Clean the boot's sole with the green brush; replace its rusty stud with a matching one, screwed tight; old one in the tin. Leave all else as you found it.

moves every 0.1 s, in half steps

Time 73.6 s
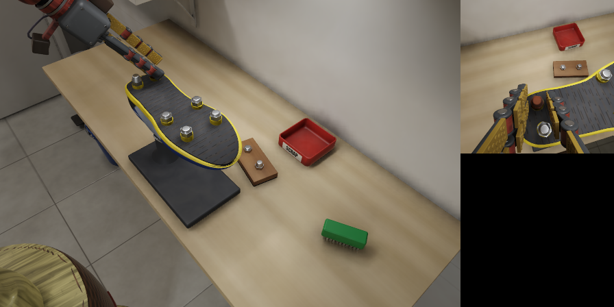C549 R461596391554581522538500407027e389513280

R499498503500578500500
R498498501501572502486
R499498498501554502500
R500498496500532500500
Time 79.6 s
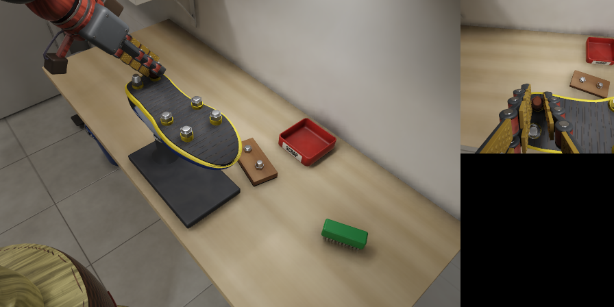C549 R461597391537581546577502436019e380514274

hold
hold
R501496495500500500500
hold
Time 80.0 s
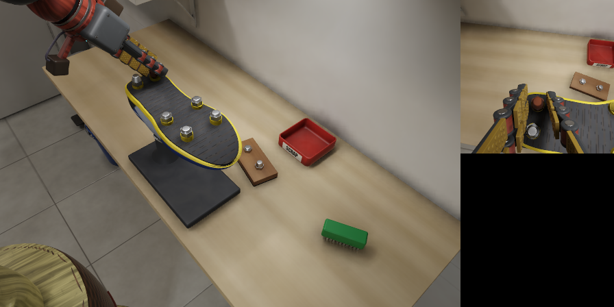C549 R461597391537581546578500437027e380514274

hold
hold
R499496498500512500500
R497498499500524500500
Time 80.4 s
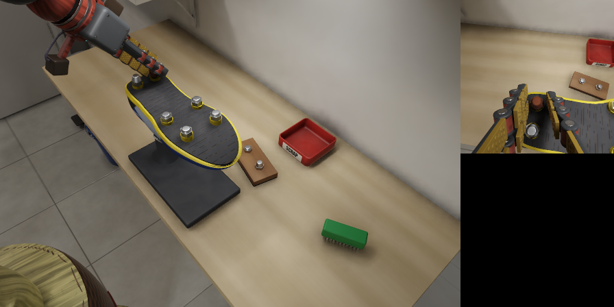C549 R462596391537581545577500436027e381514274

R497498499500538500500
R497496499500548500500
R497496499500558500500
R497496499502568499500
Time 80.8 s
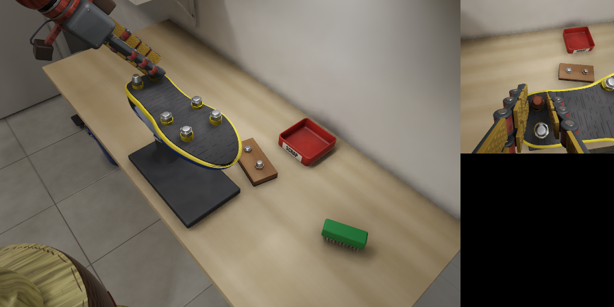C549 R461597391551581529550499413027e387513277

R498496501502576499500
R500496500502576499500
R501498502501572502485
R499498498501556502500
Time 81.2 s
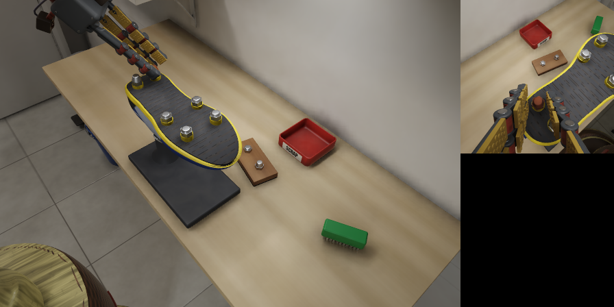C549 R461596392559581499498500400027e395512294

R498500497500534500500
R499498494500506500500
R500496493500482500500
R500496493500456500500
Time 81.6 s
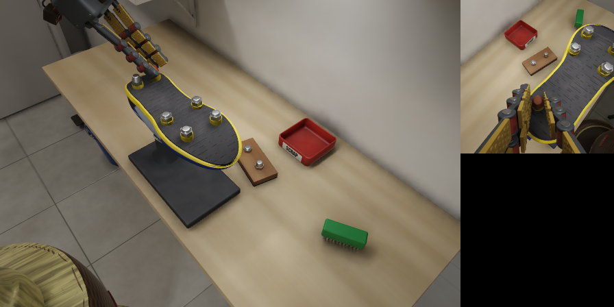C549 R461597392558581492487499401020e395512297

R500496496500436500500
R500496496500426500500
R500496496498422501500
R500498496498428501500
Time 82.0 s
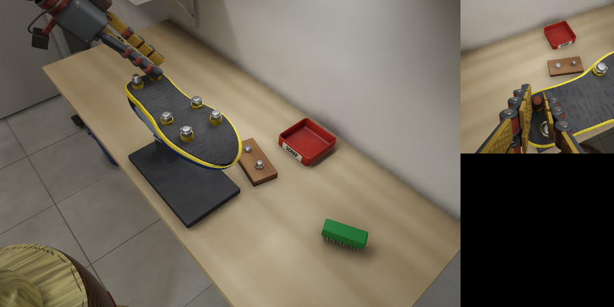C549 R461597391553581524540501409017e389513279

R500498496497440499500
R500498496496448498510
R501498497498458497500
R501498497499472498500
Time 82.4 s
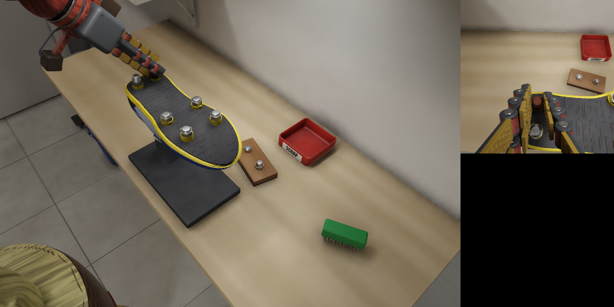C549 R461596391539581544573501432017e381514273

R501498497499496498500
R499498498497518499500
R497496499499538498500
R499494498499550498500
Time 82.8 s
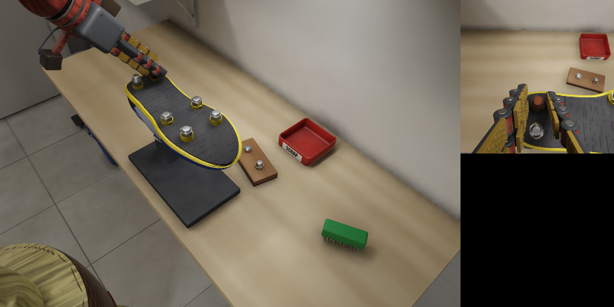C549 R461597391543581539567500425027e383514274

R499496498500558500500
R499496498500570500500
R498496501502578499500
R499496503502578499500
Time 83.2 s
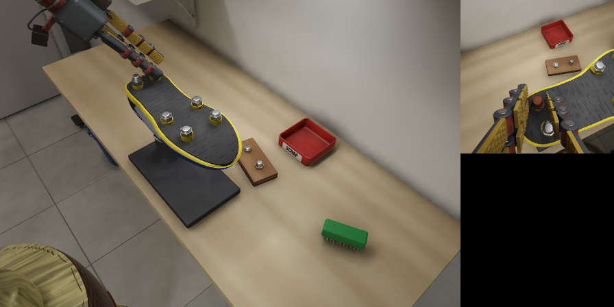C549 R461596391557581514524500403027e392512285

R500498500500572500485
R501498497500554500500
R500498496500532500500
R499498494500504500500
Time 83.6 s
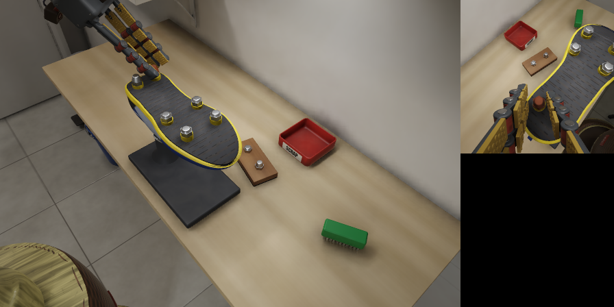C549 R461597392558581490484500401027e396512300

R499498494501478502500
R498498492501452502500
R499496494502436499500
R500496496500426500500
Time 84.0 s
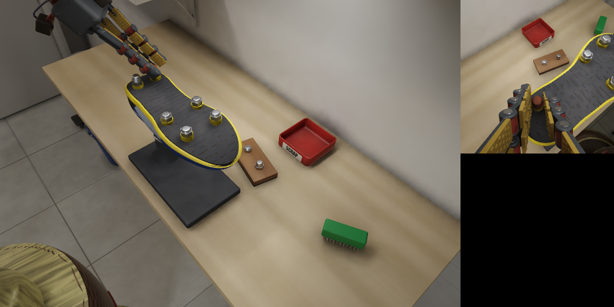C549 R461597391558581509514500401017e393512288

R500496496498422501500
R500496496497430499500
R500496496499440498500
R500496496497448499510
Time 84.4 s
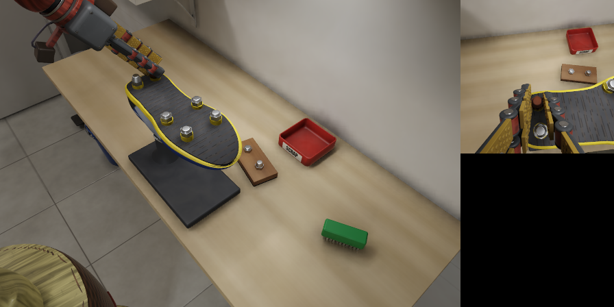C549 R461597391546581537562501421017e384514274

R501496497499460498500
R501496497498476497500
R499496498498498497500
R499496498499520498500
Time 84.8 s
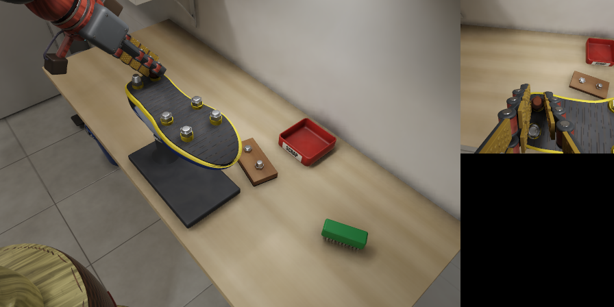C549 R461596391538581545575500434022e381514274

R498498497500540500500
R499496498500550500500
R499496498500558500500
R500496500500570500500
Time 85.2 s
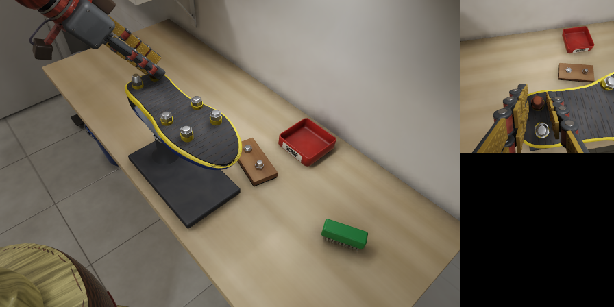C549 R461596391551581529549500413027e387513277

R498498501500578500500
R498498501502578499500
R500498500502572499486
R501498497500552500500
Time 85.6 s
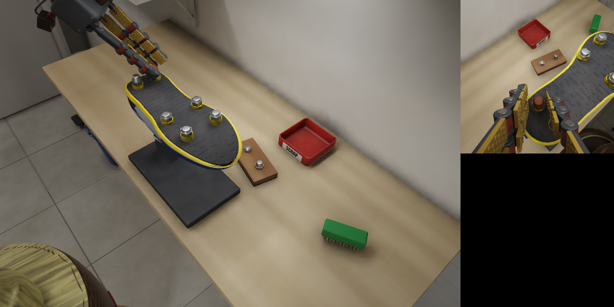C549 R461596392559581498496500400027e395512295

R500498496500528500500
R499498494500500500500
R499496494501474502500
R498496492501448502500
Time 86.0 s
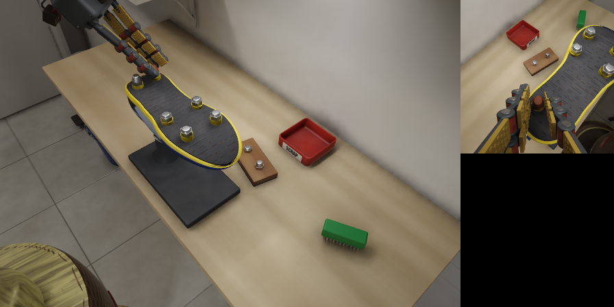C549 R461597392559581495492500400019e395512296

R499496494500430500500
R500496496500426500500
R500496496500428500495
R500498496497434499500
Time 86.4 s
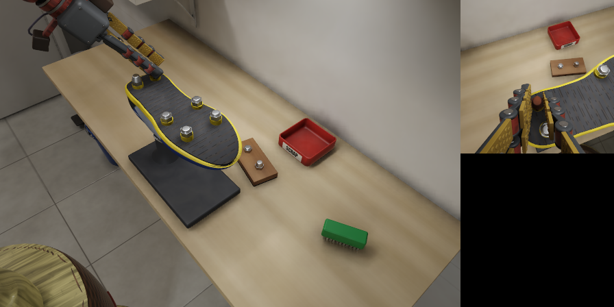C549 R461597391552581527544502410017e388513278

R500498496496444498500
R500498496496450498500
R500498496497454499500
R501498497499462498500
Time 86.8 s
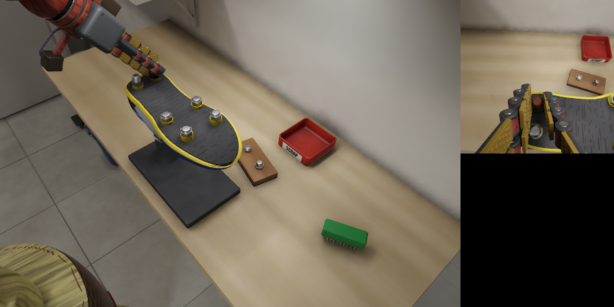C549 R461596391539581544575500434017e381514274

R501496497500472500500
R501492497500484500500
R501490497
hold
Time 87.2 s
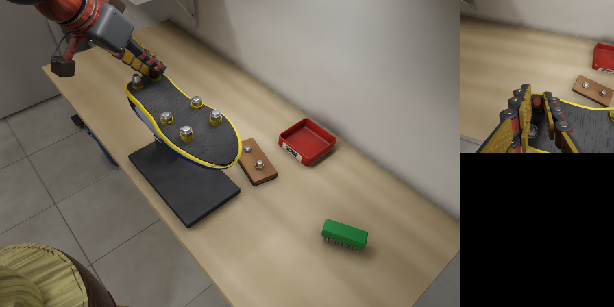C549 R461596391532581549583500444017e379514274

hold
hold
R499478494505508497500
R502460496509514492500
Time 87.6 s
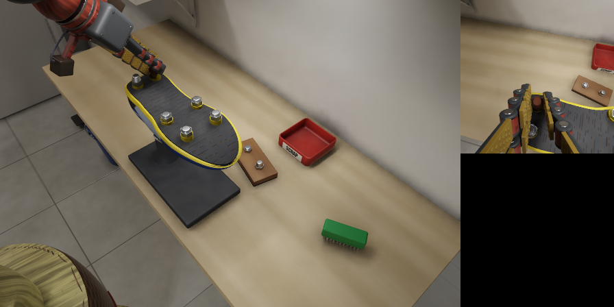C549 R462594391534580549582500443017e378514273

R532464507509514492500
R570484524509510495500
R596500537505506497500
R601506539502504496500
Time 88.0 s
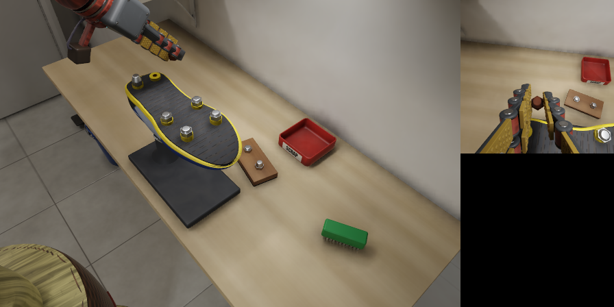C549 R474590395541576550577501437017e382512280

R601510534502504496500
R599510531
R599514523
R602520520501502497500
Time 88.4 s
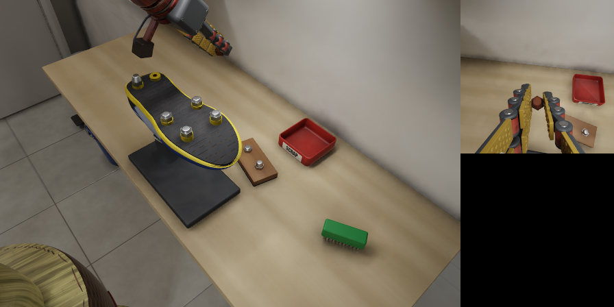C549 R495594403542576550576500435017e395511296

R600528513500502500500
R600532509498502501500
R599538503497502502500
R595544496495502503500
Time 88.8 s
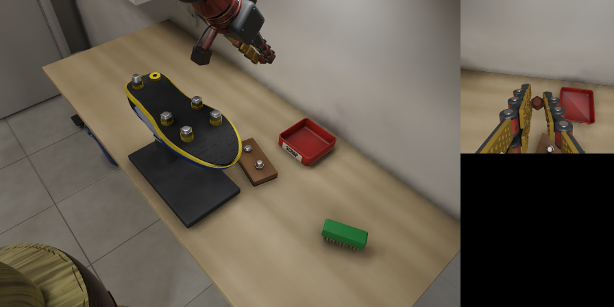C549 R514600405541577549576501435017e411513309

R587554487495500503500
R580562479493500504500
R571572471491500505500
R561578465490500506500
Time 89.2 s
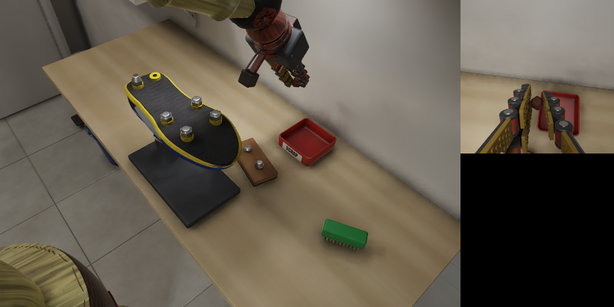C549 R533613403538581545576501435017e427518317

R542582464491500505500
R525580467493502504500
R512566472495502503500
R505546481
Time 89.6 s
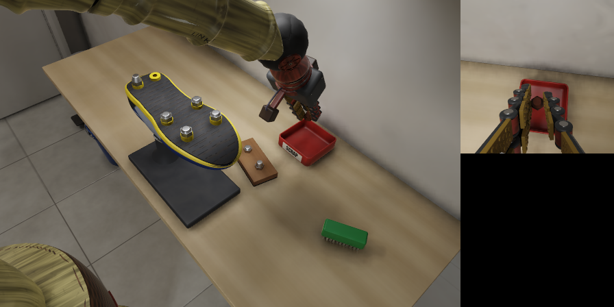C549 R541632396534585539575500434017e437523320

R501522490
hold
hold
hold
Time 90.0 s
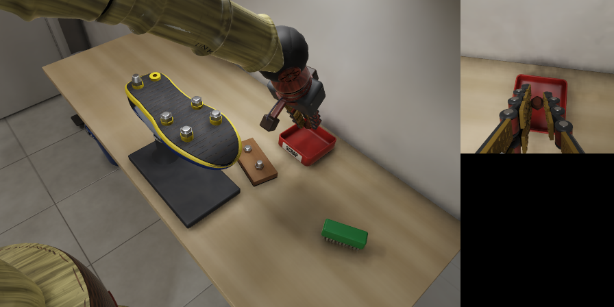C549 R542636394534586539575500434017e438524321

hold
hold
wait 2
R505520504
R511542507
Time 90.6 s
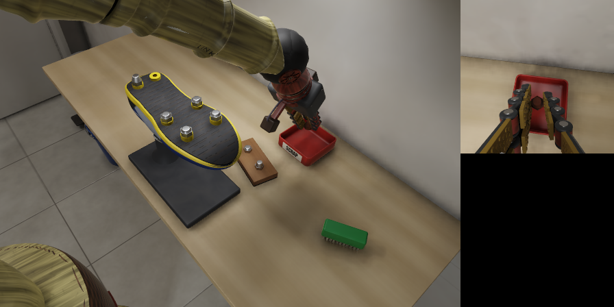C549 R542639395534586539575500434017e439525322

R511550507
R508542507500500500500
R504534502
R503530501500500500510
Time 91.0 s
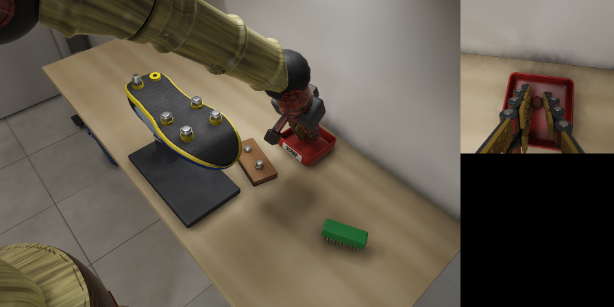C549 R544648397534586538575500434017e444529325

R500516500
hold
hold
hold
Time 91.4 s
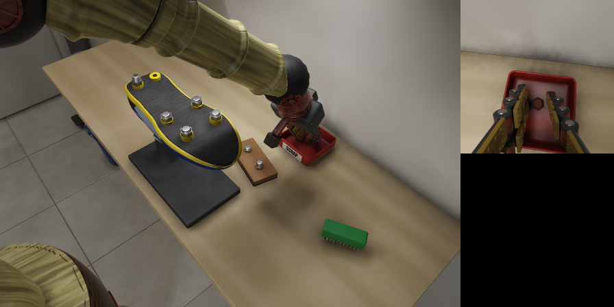C549 R544650397534586539575500434027e445530325

hold
hold
hold
hold
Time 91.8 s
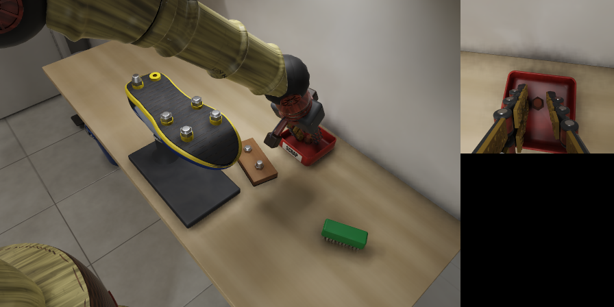C549 R544650397534586539575500434027e445531325

R497472495
R495448491500498500500
R488436486502490499500
R479446480500482500500
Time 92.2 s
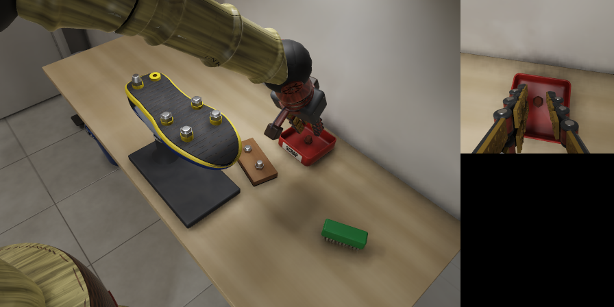C549 R542640395532586541578500438027e441527323

R473466474498470501500
R467484471498458501500
R462496467501452502500
R459496466501450502500
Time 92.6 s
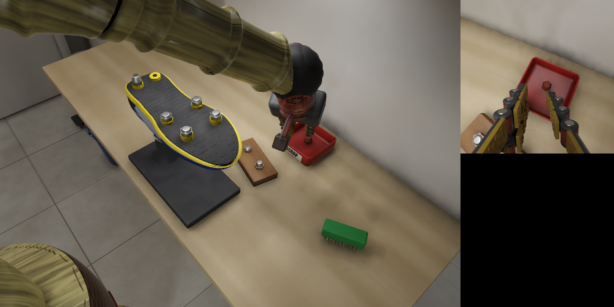C549 R535637389519586548593500464027e439525317

R458494464500448500500
R458494464500448500500
R458492464501448502500
R458492464498448501500
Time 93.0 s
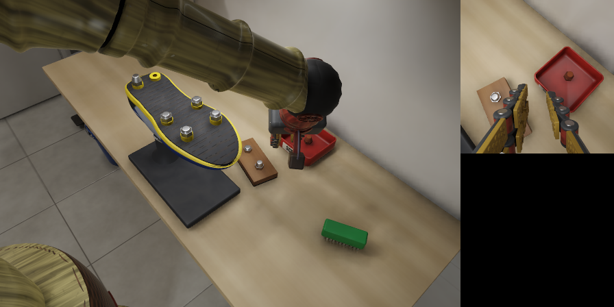C549 R527636382500585552600500501027e439526313

R459494466498450501500
R459494466498452501500
R466494469499458503500
R473494474501464502500
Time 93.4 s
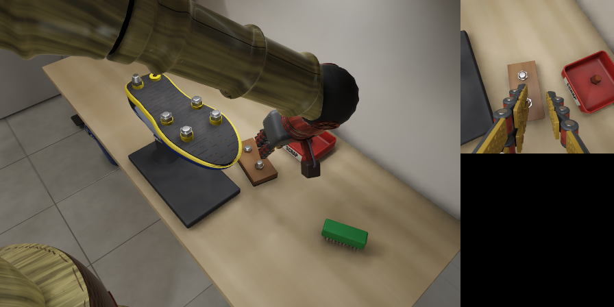C549 R519635375483586549594500533027e441526312

R480496482500474500500
R483498487498482501500
R489498493498490501500
R496498498
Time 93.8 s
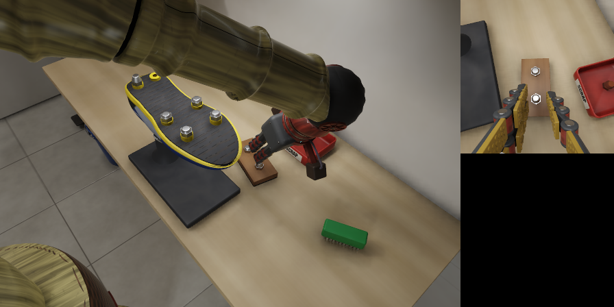C549 R516635373477586546590500544027e442527311

hold
hold
R495516503494502497500
R491534508486504492500
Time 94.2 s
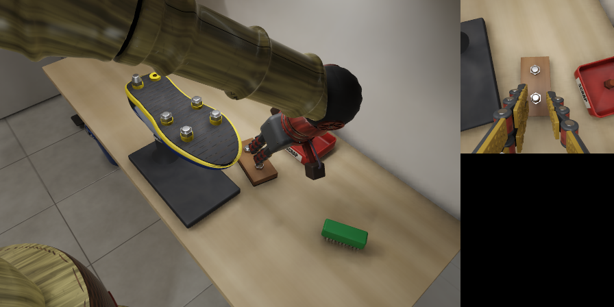C549 R516638373479588543590500543027e442527312

R488540511484504493500
R491536508487504494500
R494534506
R495526503
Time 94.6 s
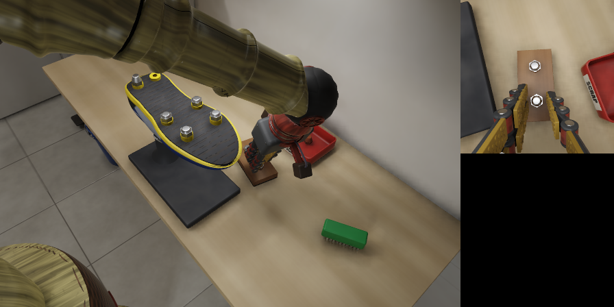C549 R515646375483591537591500541027e442528315

R497514502
hold
R497500499500500500485
hold
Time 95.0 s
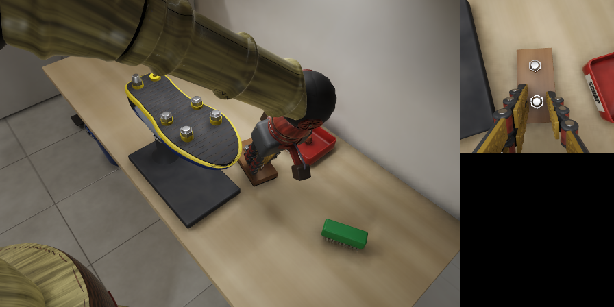C549 R514647375483591537591501541027e443528316

hold
hold
R500500500
hold
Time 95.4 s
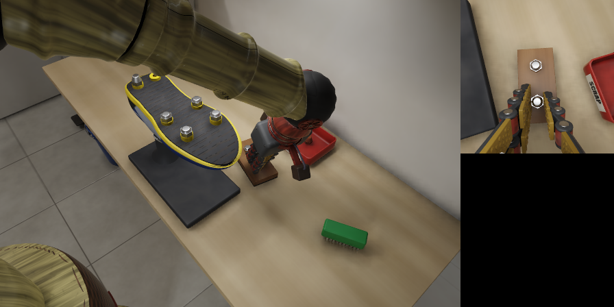C549 R514647375482591537591501541017e443528316

hold
hold
hold
hold
R500474500
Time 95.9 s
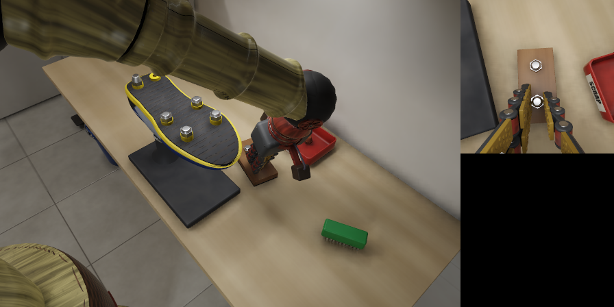C549 R514647375482591537591501541017e443529316

R498444501503500498500
R493414504508502502500
R485404511513504506500
R481394518518508508500
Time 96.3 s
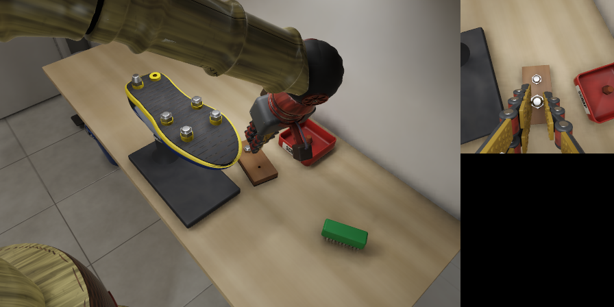C549 R513629377482588544592500539017e437524313

R475392524522510510500
R465394527524516509500
R457400530523522508500
R446404531519528505500
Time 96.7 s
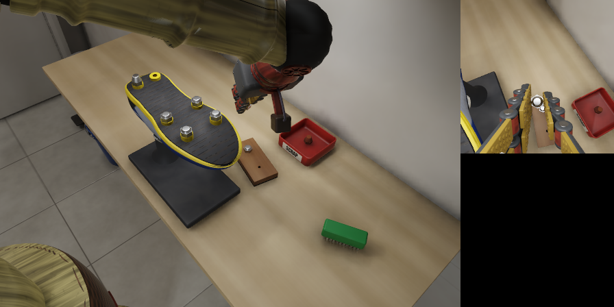C549 R507610383484580558596499528017e425518307

R439410531514532504500
R435426528508536502500
R433442525504538502500
R432454519499538503500
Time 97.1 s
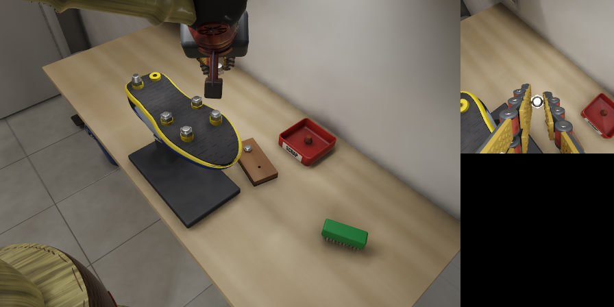C549 R491594390501576565600500498017e402513300

R434460513497536502500
R437468511494536501500
R440474507492538502500
R442482504493538504500
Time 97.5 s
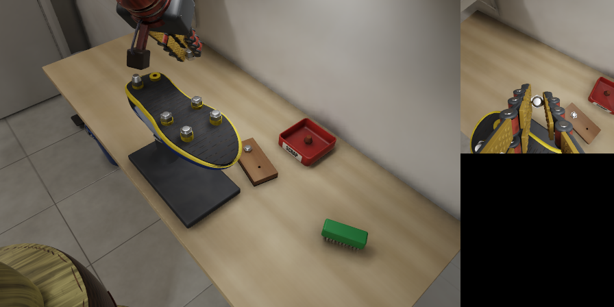C549 R478588393518579558595500470017e386513289

R444486500491536505500
R447492496490536506500
R450494494491536508500
R454502492491534508500
